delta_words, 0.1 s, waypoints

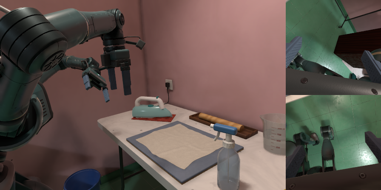R -85 112 599, 0 100 0, 48 0 -88, 110. L -209 161 790, 26 55 -79, -46 -65 -61, 110. Base. Camera 1209, -2 23 97, 100 9 0

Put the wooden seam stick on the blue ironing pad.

R right 1 up 1 L left 48 down 81 away 70 tipaway 28 cw 20 tipright 4
